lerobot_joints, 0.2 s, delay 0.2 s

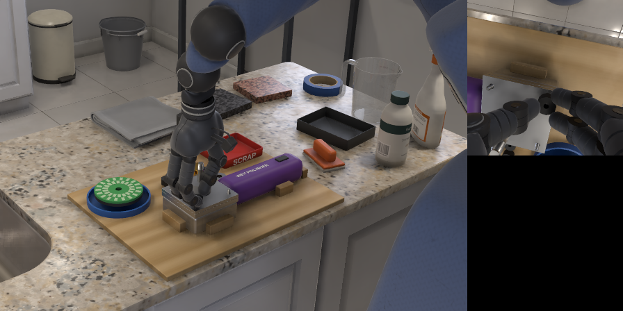R joints 130 11 -111 115 -69 26 94, 620 60 1021, 9 -10 -99, -11 99 -11, 10, tips 0 -17 176, 15 16 179, -15 16 178. Torso joints 565. Base. Camera -369 880 1784, 65 -60 -47, -66 -75 4
{"j1.pos": 130.2, "j2.pos": 11.1, "j3.pos": -110.8, "j4.pos": 115.3, "j5.pos": -69.3, "j6.pos": 26.2, "j7.pos": 94.4, "grip.pos": 7, "thumb_x.pos": 0.0, "thumb_y.pos": -17.1, "thumb_z.pos": 176.2, "index_x.pos": 15.2, "index_y.pos": 15.9, "index_z.pos": 178.6, "middle_x.pos": -15.2, "middle_y.pos": 15.6, "middle_z.pos": 178.3, "t1.pos": 565.2, "forward.pos": 0.0, "left.pos": 0.0, "turn_left.pos": 0.0}

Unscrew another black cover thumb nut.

{"j1.pos": 131.8, "j2.pos": 10.1, "j3.pos": -113.7, "j4.pos": 115.4, "j5.pos": -65.9, "j6.pos": 26.5, "j7.pos": 58.7, "grip.pos": 6, "thumb_x.pos": 0.0, "thumb_y.pos": -17.0, "thumb_z.pos": 176.1, "index_x.pos": 15.2, "index_y.pos": 16.1, "index_z.pos": 178.7, "middle_x.pos": -15.2, "middle_y.pos": 16.1, "middle_z.pos": 178.5, "t1.pos": 565.2, "forward.pos": 0.0, "left.pos": 0.0, "turn_left.pos": 0.0}
